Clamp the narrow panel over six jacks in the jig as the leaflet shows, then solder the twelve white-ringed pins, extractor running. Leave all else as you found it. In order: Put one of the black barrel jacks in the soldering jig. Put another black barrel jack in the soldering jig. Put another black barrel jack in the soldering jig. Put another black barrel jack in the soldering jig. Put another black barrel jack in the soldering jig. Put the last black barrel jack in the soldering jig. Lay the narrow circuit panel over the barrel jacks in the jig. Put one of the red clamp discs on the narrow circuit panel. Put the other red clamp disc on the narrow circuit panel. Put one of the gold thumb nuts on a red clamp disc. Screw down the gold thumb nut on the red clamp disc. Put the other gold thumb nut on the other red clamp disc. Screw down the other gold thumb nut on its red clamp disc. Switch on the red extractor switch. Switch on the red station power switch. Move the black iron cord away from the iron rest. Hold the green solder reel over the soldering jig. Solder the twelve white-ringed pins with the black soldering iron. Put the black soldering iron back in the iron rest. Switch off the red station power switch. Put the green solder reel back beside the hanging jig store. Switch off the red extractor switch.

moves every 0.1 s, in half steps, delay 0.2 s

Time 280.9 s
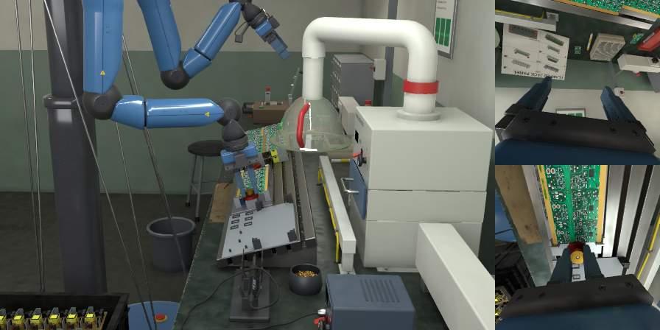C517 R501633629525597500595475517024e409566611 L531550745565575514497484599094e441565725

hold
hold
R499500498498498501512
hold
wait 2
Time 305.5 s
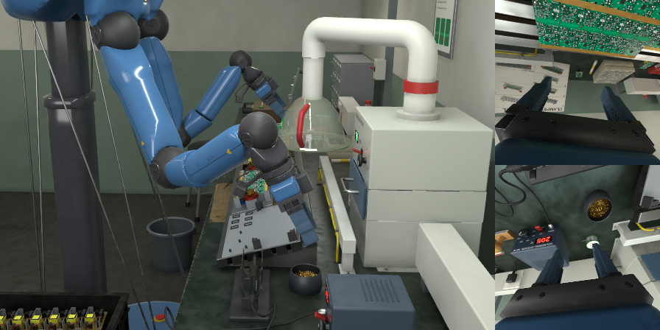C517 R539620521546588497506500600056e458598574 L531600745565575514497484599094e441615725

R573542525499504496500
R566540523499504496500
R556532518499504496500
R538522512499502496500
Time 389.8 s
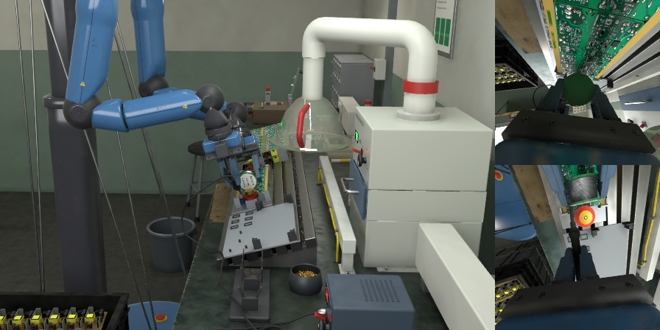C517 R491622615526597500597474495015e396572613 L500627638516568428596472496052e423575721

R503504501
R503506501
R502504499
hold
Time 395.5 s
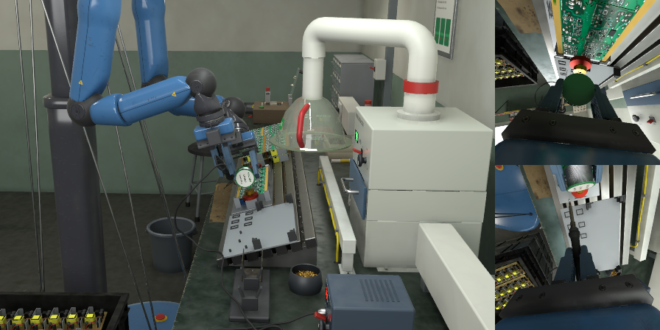C517 R487610600526597500596474495015e397572620 L498622628516568428596472496052e426575719

hold
R502506512 L500500511
R503516526 L498504524
R504530547 L497508539
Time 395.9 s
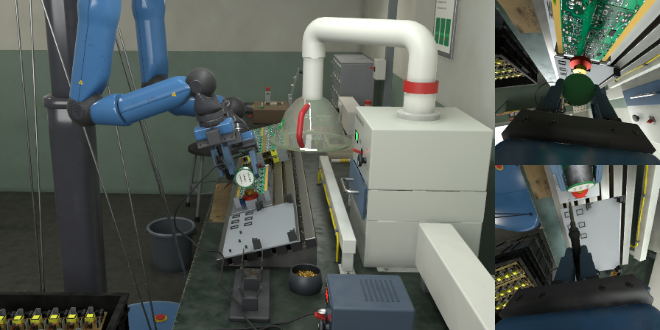C517 R487610600526597500596474495015e396572619 L498622628516568428596472496052e426575719

R505538562 L498510547
R506540557 L499514539
R507536544 L502516523
R506526523 L503518508
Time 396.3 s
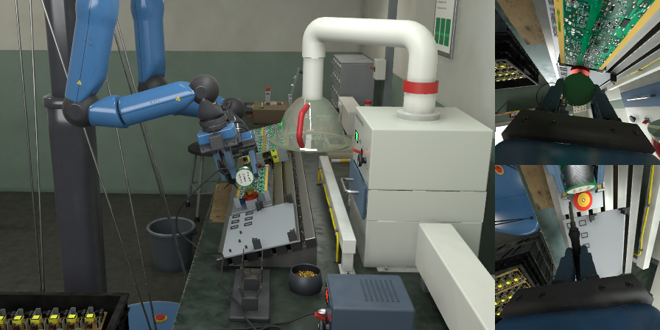C517 R488618612526597500597474496015e394572614 L498625638516568428596472496052e422575722

R505518507 L504514499
R503508501 L503508497
hold
R500500500
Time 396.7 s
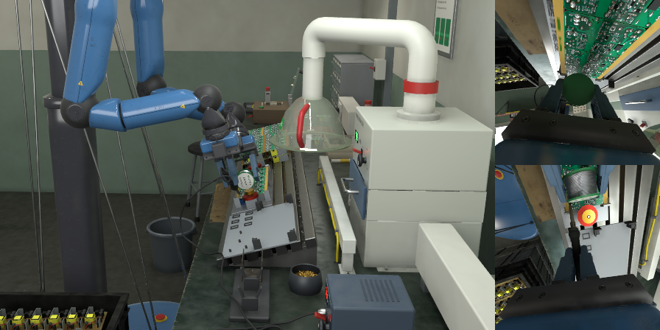C517 R490623615526597501596474496015e395572613 L499628638516568428596472496052e422575722

hold
hold
hold
hold
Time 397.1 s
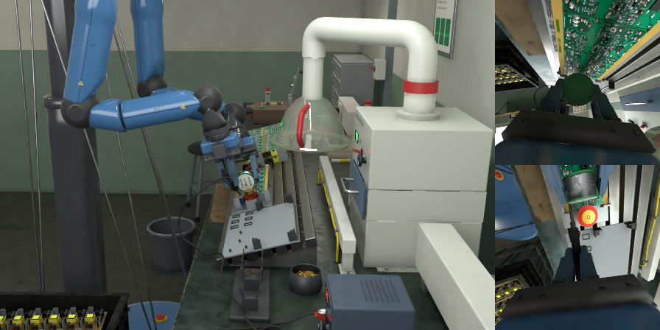C517 R490623615526597501596474495015e395572613 L499629638516568428596472496052e422575722

hold
L499496498
L499496496
L500498494
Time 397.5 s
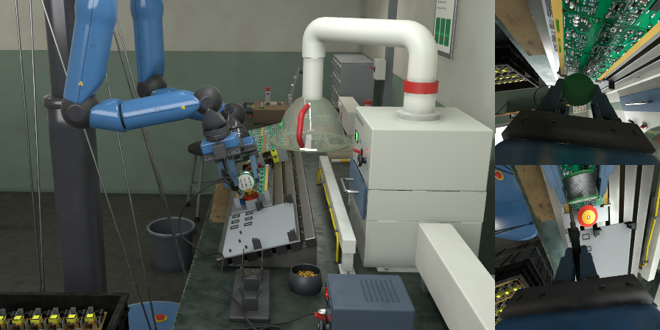C517 R490623615526597501596474495015e395572613 L499629638516568428596472496052e422575722

L500498494
hold
L499498498
hold
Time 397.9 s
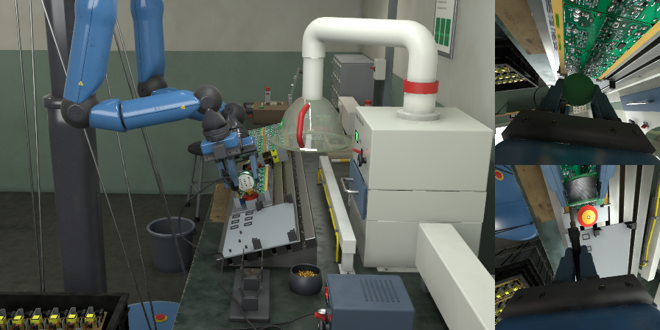C517 R490623615526597501596474495015e395572613 L498628637516568428596472496052e423575722

hold
hold
hold
hold
hold
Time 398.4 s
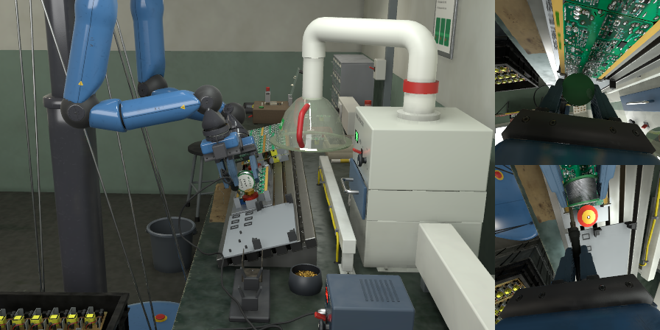C517 R490623615526597501596474495015e395572613 L498628637516568428596472496052e423575722

hold
hold
hold
hold
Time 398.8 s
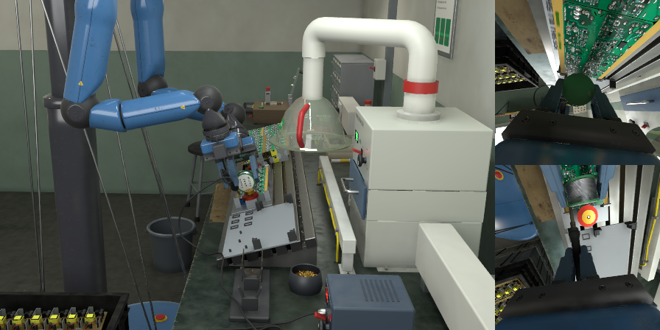C517 R490623615526597501596474495015e395572613 L498628637516568428596472496052e423575722

hold
hold
hold
hold
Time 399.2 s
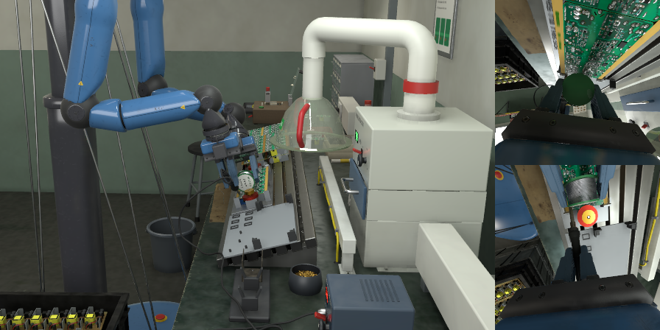C517 R490623615526597501596474495015e395572613 L498628637516568428596472496052e423575722

hold
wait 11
R500496500 L499496504
R499490498 L502496510
R504492499 L505492509
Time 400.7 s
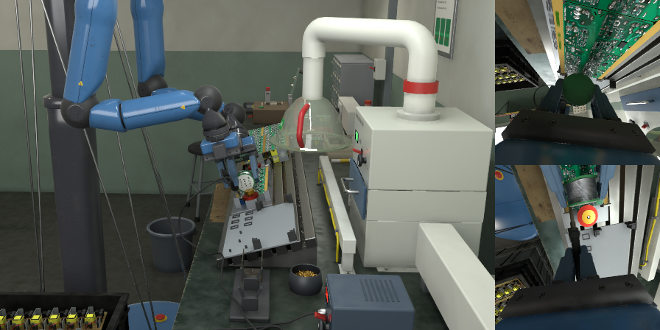C517 R490623615526597501596474495015e395572613 L498628637516568428596472496052e422575722

R509498501 L506490504
R509504501 L507496502
R506506500 L506504500
R502504499 L504504499
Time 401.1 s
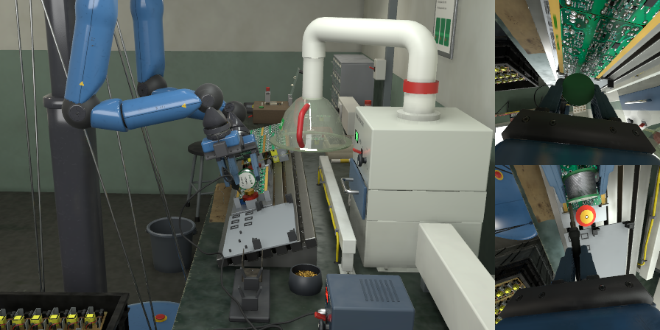C517 R491622615526597500597474495015e396572613 L500627638516568428596472496052e423575722

hold
hold
hold
hold
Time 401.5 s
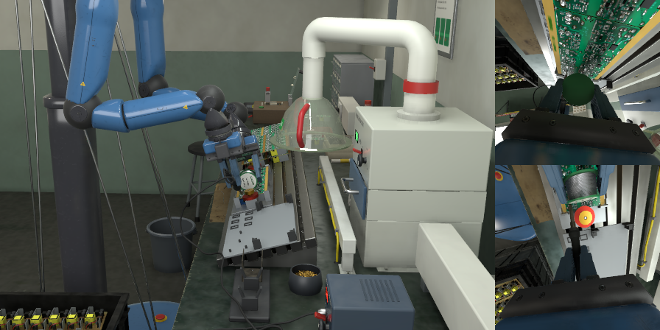C517 R491623615526597501596474495015e396572613 L500628638516568428596472496052e423575721

L499500498
L499500496
L500498494
L500498494
L499498496
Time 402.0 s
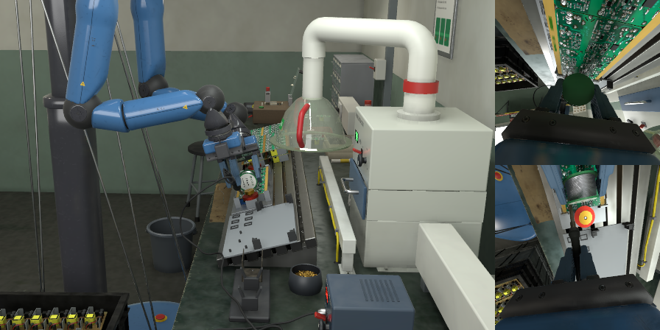C517 R491623615526597501596474495015e396572613 L500628637516568428596472496052e423575721

L499498498
hold
hold
hold
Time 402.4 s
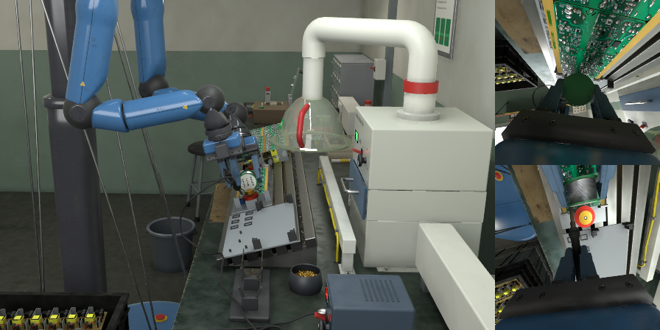C517 R491623615526597501596474495015e396572613 L500628637517568428596472496052e424575721

hold
hold
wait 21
R498490494 L498494505
R493476488 L497490510
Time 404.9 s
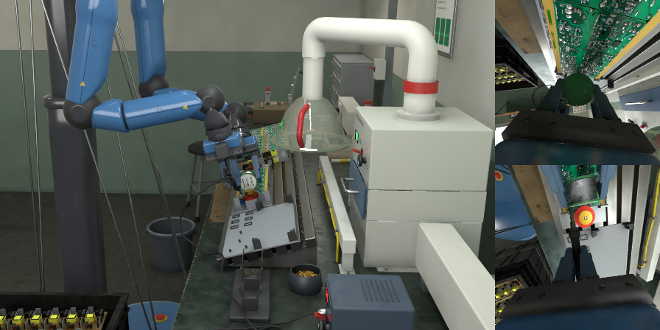C517 R491623615526597501596474495015e396572613 L500628637517568428596472496052e424575721

R489466470 L496482501
R486462450 L493476486
R486462443 L492478467
R487466447 L494484453
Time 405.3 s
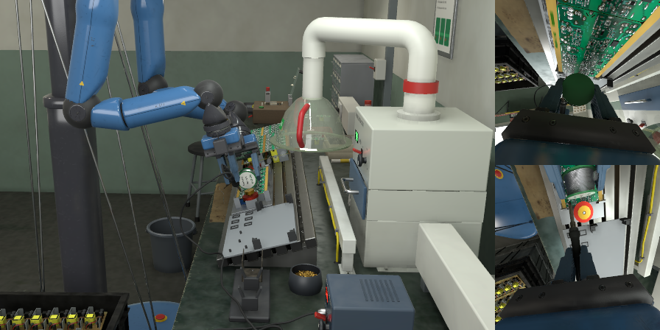C517 R490617610526597501596474496015e395572616 L499625637516568428596472496052e423575721

R492474460 L496488459
R496484478 L497492475
R497492492
hold
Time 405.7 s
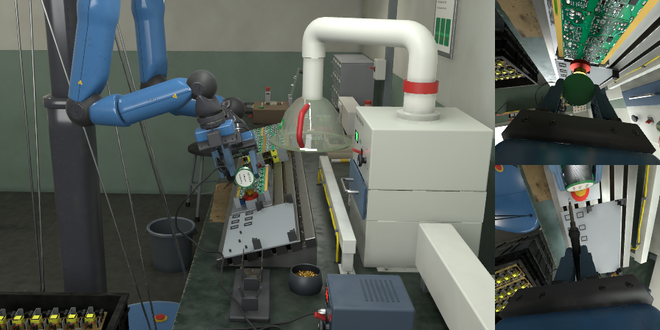C517 R487611600526597501596474495015e397572619 L498623629516568428596472496052e426575719

hold
hold
R499500498
hold
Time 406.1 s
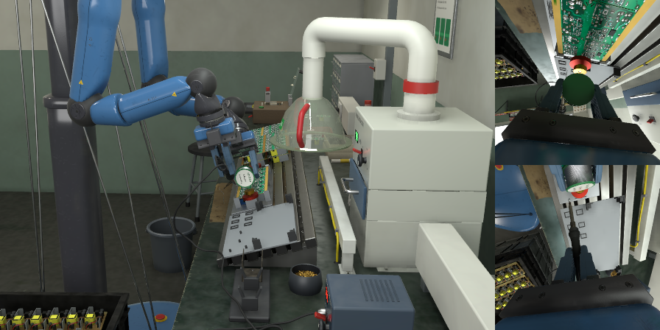C517 R487610600526597500596474496015e397572620 L498622628516568428596472496052e426575719

hold
hold
hold
hold
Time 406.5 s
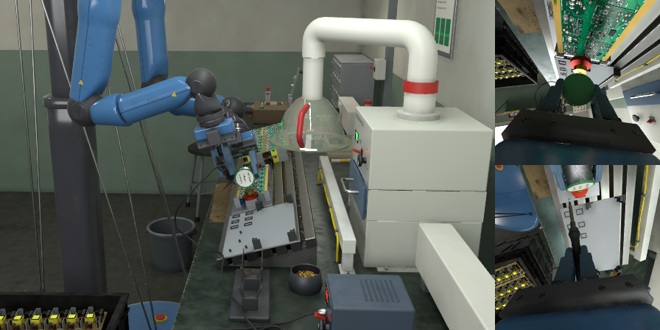C517 R487610600526597500596474495015e397572620 L498622628516568428596472496052e426575719

R499498503
R499500515 L500498513
R498500530 L500496530
R497502556 L501494555
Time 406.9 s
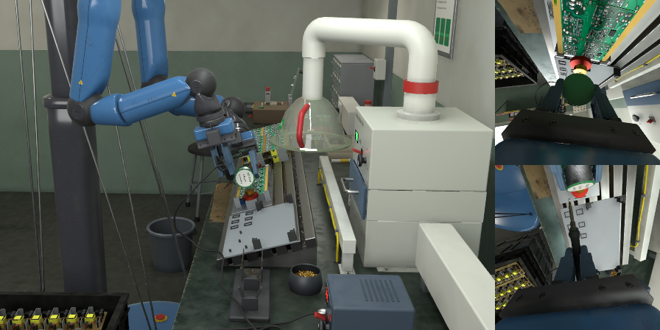C517 R487610600526597500596474495015e396572619 L498622628516568428596472496052e425575720

R496502582 L503494578
R496502599 L502494595
R495504604 L503494601
R496512601 L506500600
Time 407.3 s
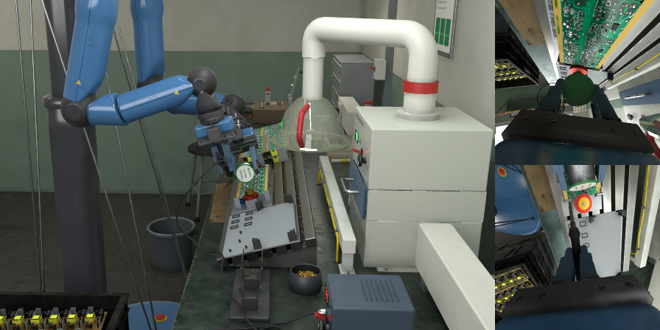C517 R486611614526597500597474495015e393571611 L498622642516568428596472496052e418575724

R496518595 L507506591
R497520580 L506508576
R498518565 L505508562
R499512545 L503506544
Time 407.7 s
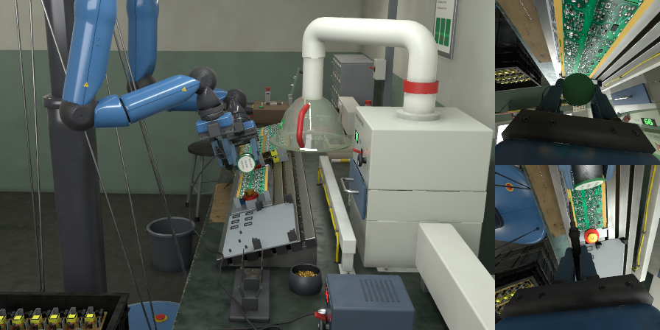C517 R485615637526597500596474496015e399572603 L500622665516567428596472496052e412575724

R497508527 L503504526
R498502511 L500502513
hold
R500498500
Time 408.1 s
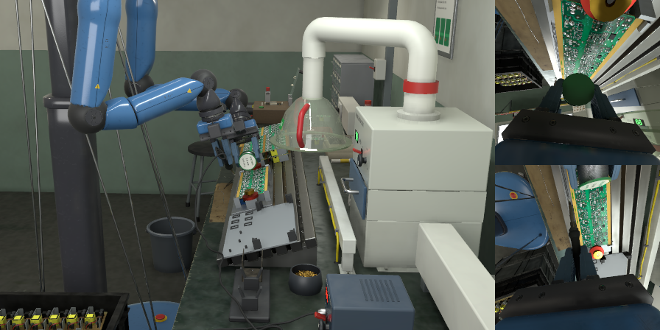C517 R485617644526597500596474495015e402573603 L500623672516568428596472496052e412574723

hold
hold
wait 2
R506502511 L502498510
R514504522 L503500520
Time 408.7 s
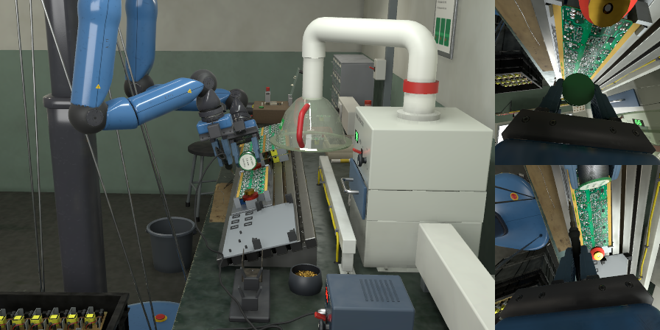C517 R485617644526597500597474495015e402573603 L500623672516568428596472496052e412574723

R527506539 L503504533
R533510550 L504506541
R530516547 L505510532
R521520535 L504514518
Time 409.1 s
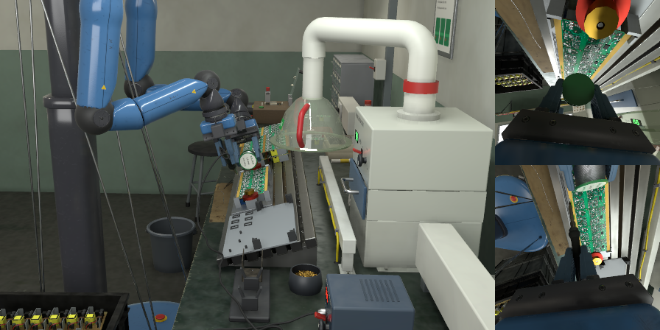C517 R490618652526597500597474495015e410575607 L501624678516568428596472496052e412575721

R512518517 L501516504
R506514504 L501512497
hold
R499502498 L500500500
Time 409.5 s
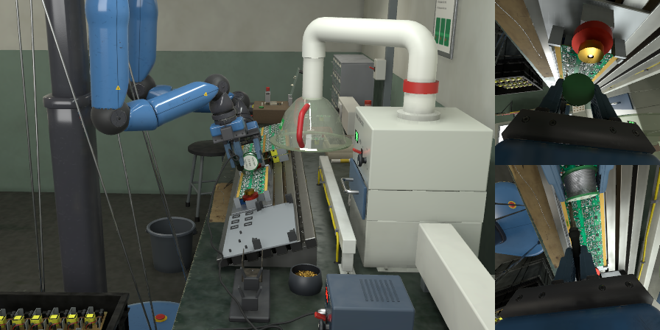C517 R493622657526597501597474496015e414575610 L502628680516568428596472496052e413575721

hold
hold
hold
hold
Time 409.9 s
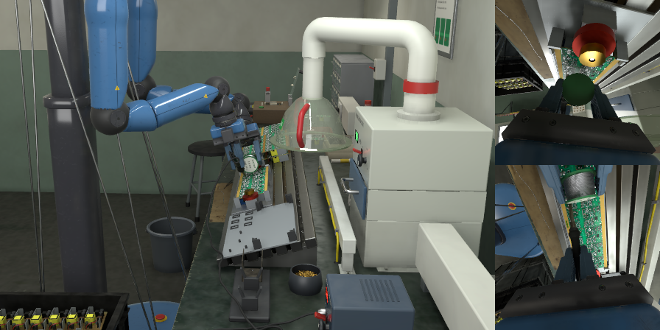C517 R493622657526597501596474495015e414575609 L502628680516568428596472496052e413575721

L501498497
L501498496
L500498494
L500498494
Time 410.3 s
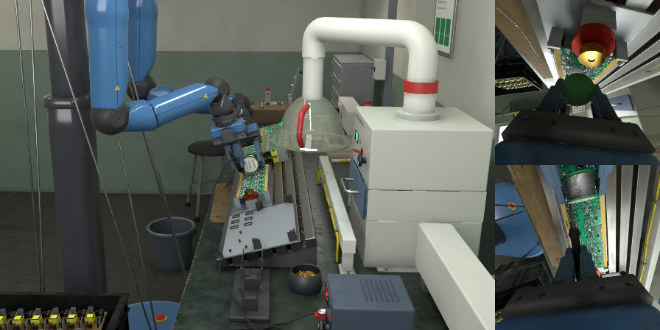C517 R493622657526597501596474495015e414575609 L502628679516568428596472496052e413575721

hold
L499498498
hold
hold
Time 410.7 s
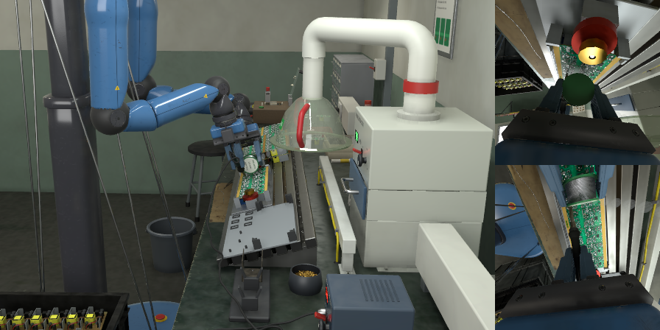C517 R493622657526597501596474495015e414575609 L502628679516568428596472496052e413575721

hold
hold
hold
hold
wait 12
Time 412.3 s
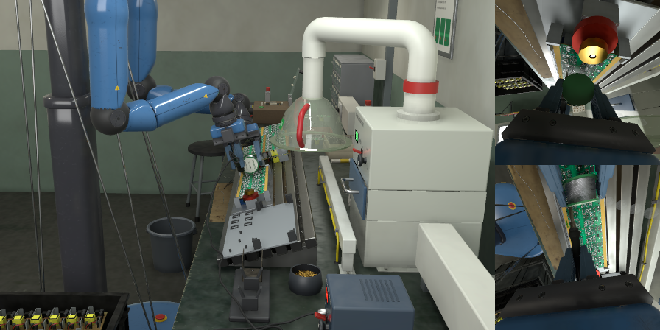C517 R493622657526597501596474495015e414575609 L502628679516568428596472496052e413575721

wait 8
R497492497 L499494504
R495482491 L499490509
R494476477 L496484501
R490476461 L494478489
R489478453 L492482473
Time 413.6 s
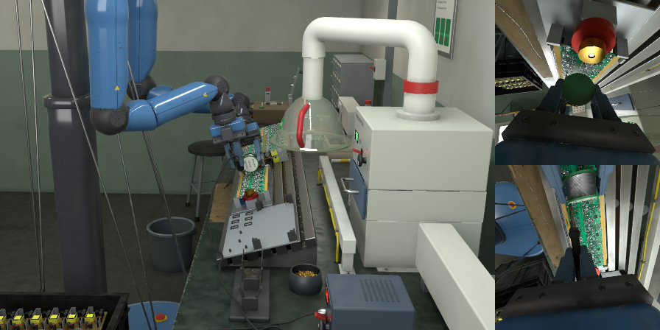C517 R492619654526597500596474495015e413575609 L502626679516568428596472496052e413575721

R492482454 L492488460
R494488466 L496492465
R497492480 L499494479
R499496492
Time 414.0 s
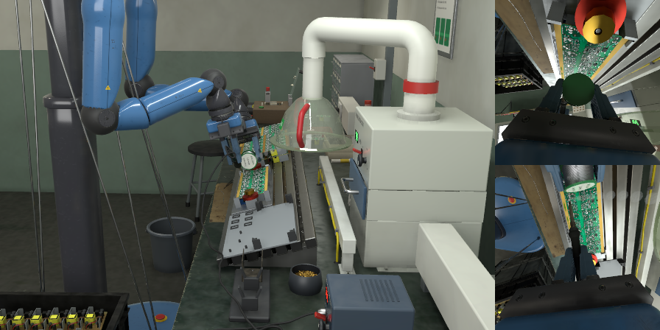C517 R491616645526597501596474495015e407574606 L500623672516568429596472496052e412574722

L500498500
hold
hold
hold
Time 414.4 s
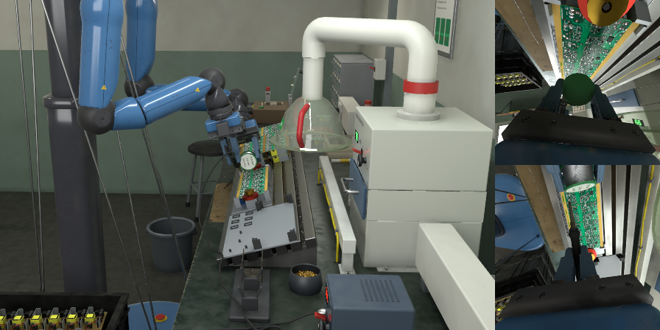C517 R491615644526597500597474496015e406574606 L500623672516568428596472496052e412574723

hold
hold
R501490485499500498500 L500498500
R500478466500500494500
R501462438500500489500
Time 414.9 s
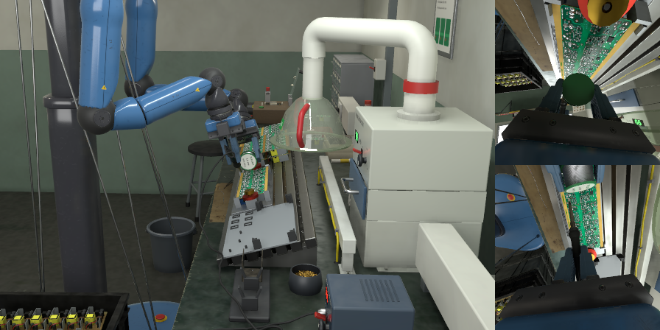C517 R491615644526597500596474496015e406574606 L500623672516568428596472496052e412574723

R500450413500500487500
R501440397497500486500
R503436390496500484500 L499496498
R504436388498500482500 L493490488
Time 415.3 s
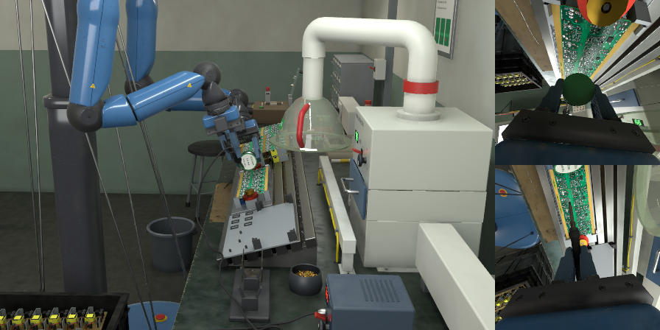C517 R491606629533594501594467496015e396572608 L500623671516568428596472496052e412574723

R503436390498502484500 L483482472
R503434390496502484500 L468468446
R502434389496500484500 L455452423
R502434389498500484500 L448444410
